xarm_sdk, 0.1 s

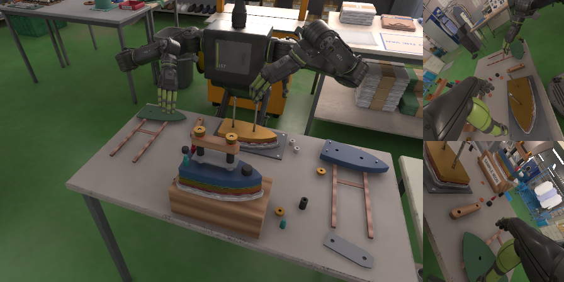R 395 -170 76, 11 -13 -99, 89 46 4, 96, tips 16 -19 119, 21 114 119, 4 114 120, -12 116 116, -28 113 96. L 447 223 222, -5 -2 -100, -41 91 0, 86, tips 15 4 124, 21 -97 126, 4 -97 125, -13 -97 122, -28 -98 106. Base. Camera 1231 304 667, -72 -26 -64, -34 94 0
right.set_servo_cartesian([395.5, -170.3, 75.7, 177.6, 9.6, 117.0])
right.set_gripper_position(850)
right.move_thumb(15.6, -19.2, 118.8)
right.move_index(20.9, 114.0, 119.1)
right.move_middle(4.0, 114.4, 120.3)
right.move_ring(-12.2, 116.0, 116.4)
right.move_little(-28.0, 113.2, 95.8)
left.set_servo_cartesian([447.1, 222.8, 222.3, -180.0, -3.1, -155.7])
left.set_gripper_position(762)
left.move_thumb(15.1, 3.8, 124.3)
left.move_index(21.2, -97.0, 125.8)
left.move_middle(3.9, -97.4, 124.8)
left.move_ring(-12.8, -97.3, 121.9)
left.move_little(-27.9, -98.1, 105.6)
base.move(0.0, 0.0, 0.0)

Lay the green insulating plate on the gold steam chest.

right.set_servo_cartesian([393.6, -192.3, 69.6, 178.0, 9.2, 108.6])
right.move_thumb(15.6, -21.5, 117.8)
right.move_index(20.9, 113.6, 119.2)
right.move_middle(4.4, 115.0, 120.1)
right.move_ring(-12.3, 116.1, 116.5)
right.move_little(-28.6, 113.3, 95.4)
left.set_servo_cartesian([447.1, 222.9, 222.3, -179.9, -3.1, -155.7])
left.set_gripper_position(767)
left.move_thumb(15.1, 4.3, 124.4)
left.move_index(21.3, -97.0, 125.7)
left.move_middle(4.0, -96.9, 124.6)
left.move_ring(-12.7, -97.5, 121.8)
left.move_little(-27.9, -98.4, 105.8)
